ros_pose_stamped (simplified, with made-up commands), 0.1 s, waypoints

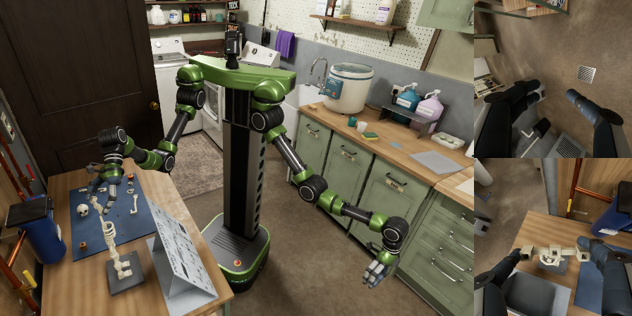R 773 -80 401, 61 -10 -79, -16 -99 0, 91, tips 0 -55 145, 12 45 147, -12 60 146. L 330 834 102, 60 -17 -78, -65 46 -60, 40, tips 0 29 146, 12 -28 147, -12 -28 147. Base. Camera 1125 692 1069, -71 -43 -55, -52 85 2
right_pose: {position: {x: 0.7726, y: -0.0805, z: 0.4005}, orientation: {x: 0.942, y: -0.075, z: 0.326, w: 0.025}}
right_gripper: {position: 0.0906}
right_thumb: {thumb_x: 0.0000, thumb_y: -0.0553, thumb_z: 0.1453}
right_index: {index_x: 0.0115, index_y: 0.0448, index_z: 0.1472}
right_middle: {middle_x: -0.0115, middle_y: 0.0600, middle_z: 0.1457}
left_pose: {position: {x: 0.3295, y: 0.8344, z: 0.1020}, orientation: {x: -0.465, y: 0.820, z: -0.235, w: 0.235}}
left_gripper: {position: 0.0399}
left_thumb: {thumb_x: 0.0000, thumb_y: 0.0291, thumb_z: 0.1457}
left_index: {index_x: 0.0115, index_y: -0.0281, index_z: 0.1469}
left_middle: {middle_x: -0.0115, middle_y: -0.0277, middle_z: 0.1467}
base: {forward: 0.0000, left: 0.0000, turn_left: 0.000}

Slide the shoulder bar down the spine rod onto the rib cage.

right_pose: {position: {x: 0.7897, y: -0.0698, z: 0.4073}, orientation: {x: 0.974, y: -0.187, z: 0.129, w: -0.021}}
right_gripper: {position: 0.0785}
right_thumb: {thumb_x: 0.0000, thumb_y: -0.0509, thumb_z: 0.1459}
right_index: {index_x: 0.0115, index_y: 0.0510, index_z: 0.1468}
right_middle: {middle_x: -0.0115, middle_y: 0.0489, middle_z: 0.1472}
left_pose: {position: {x: 0.3291, y: 0.8336, z: 0.1028}, orientation: {x: -0.466, y: 0.823, z: -0.230, w: 0.232}}
left_gripper: {position: 0.0400}
left_thumb: {thumb_x: 0.0000, thumb_y: 0.0284, thumb_z: 0.1459}
left_index: {index_x: 0.0115, index_y: -0.0285, index_z: 0.1468}
left_middle: {middle_x: -0.0115, middle_y: -0.0274, middle_z: 0.1470}
